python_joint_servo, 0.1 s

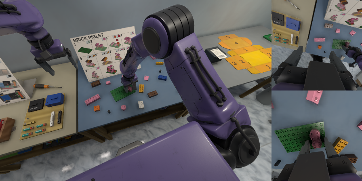R joints 129 -12 7 96 14 -36 11, 505 -145 25, 0 0 -100, 15 -99 0, 50. L joints 148 -3 14 79 18 -82 38, 561 146 282, 0 0 -100, 0 -100 0, 94. Torso joints 715. Base. Camera 114 -27 637, 50 -21 -84, -38 -92 0
right.servo_j([2.245, -0.212, 0.117, 1.682, 0.236, -0.632, 0.190])
right.gripper.move(0.050)
left.servo_j([2.586, -0.046, 0.237, 1.380, 0.319, -1.436, 0.671])
left.gripper.move(0.094)
torso.move(0.715)
base.move(0.000, 0.000, 0.000)

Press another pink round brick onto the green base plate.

right.servo_j([2.317, -0.204, 0.142, 1.726, 0.229, -0.662, 0.173])
left.servo_j([2.588, -0.045, 0.237, 1.382, 0.319, -1.434, 0.670])
